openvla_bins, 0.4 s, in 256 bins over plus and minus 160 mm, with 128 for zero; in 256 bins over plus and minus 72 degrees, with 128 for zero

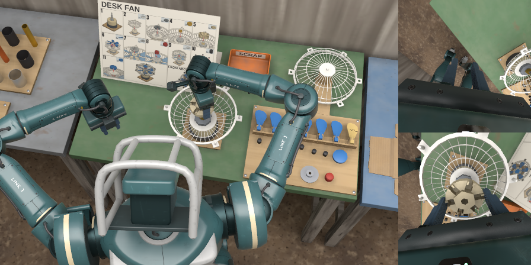R 8 -89 1598, 4 43 90, -34 -84 42, 76. L -264 -15 1510, 3 42 91, 88 -44 18, 29. Base. Camera 1574, -4 -43 -90

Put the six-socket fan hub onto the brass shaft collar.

128 132 133 128 128 129 152 128 128 128 128 128 128 68 128 128 128
